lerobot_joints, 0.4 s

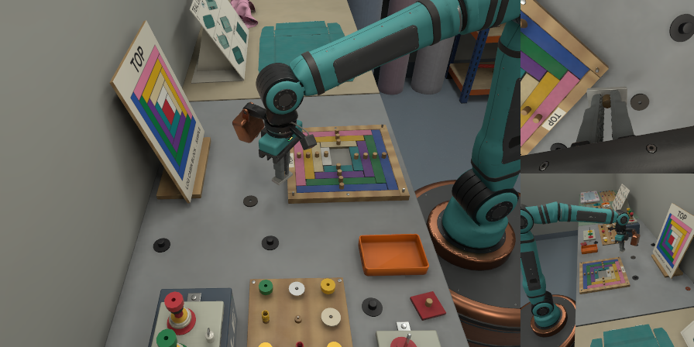R joints -15 2 104 0 73 48, 653 156 94, 0 1 -100, 55 83 1, 10. Camera 638 907 767, 7 -74 -67, -100 -3 -6
{"j1.pos": -14.7, "j2.pos": 2.3, "j3.pos": 104.2, "j4.pos": 0.2, "j5.pos": 73.0, "j6.pos": 48.2, "grip.pos": 9}

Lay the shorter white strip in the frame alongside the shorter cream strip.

{"j1.pos": -8.1, "j2.pos": -6.2, "j3.pos": 113.1, "j4.pos": 0.1, "j5.pos": 72.8, "j6.pos": 63.5, "grip.pos": 0}
